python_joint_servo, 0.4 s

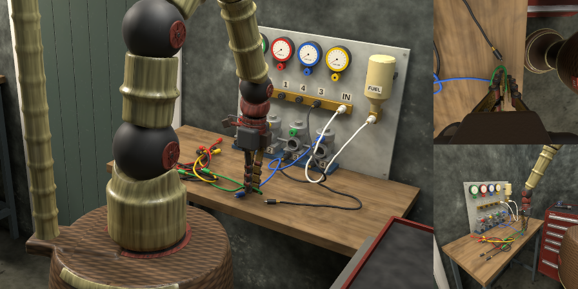R joints 22 7 35 111 0 28 88, 436 -166 47, 0 0 -100, -93 35 0, 3. Torso joints 241. Base. Camera -915 -298 746, 91 15 -39, 18 -98 3
arm.servo_j([0.390, 0.123, 0.604, 1.933, 0.001, 0.481, 1.542])
arm.gripper.move(0.003)
torso.move(0.241)
base.move(0.000, 0.000, 0.000)

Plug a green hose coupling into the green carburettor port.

arm.servo_j([0.397, 0.132, 0.607, 1.926, -0.015, 0.478, 1.663])
arm.gripper.move(0.000)
